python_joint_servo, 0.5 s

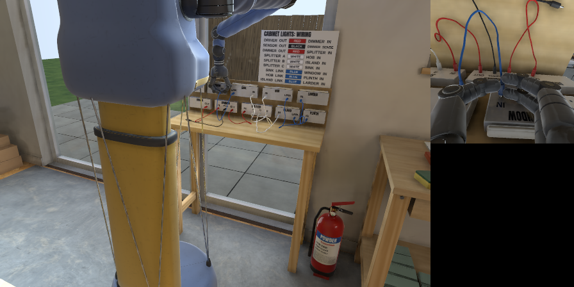R joints 98 19 -117 105 -64 -7 86, 728 -15 1008, 13 -1 -99, 3 100 0, 2, tips 0 -14 159, 15 8 161, -15 12 161. Torso joints 882. Camera -963 -661 1377, 86 34 -37, 38 -93 1
arm.servo_j([1.707, 0.339, -2.042, 1.835, -1.122, -0.118, 1.497])
arm.gripper.move(0.002)
arm.move_thumb(0.000, -0.014, 0.159)
arm.move_index(0.015, 0.008, 0.161)
arm.move_middle(-0.015, 0.012, 0.161)
torso.move(0.882)

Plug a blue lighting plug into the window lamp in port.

arm.servo_j([1.705, 0.338, -2.040, 1.809, -1.120, -0.109, 1.476])
arm.gripper.move(0.000)
arm.move_thumb(0.000, 0.003, 0.148)
arm.move_index(0.015, -0.006, 0.152)
arm.move_middle(-0.015, -0.004, 0.152)
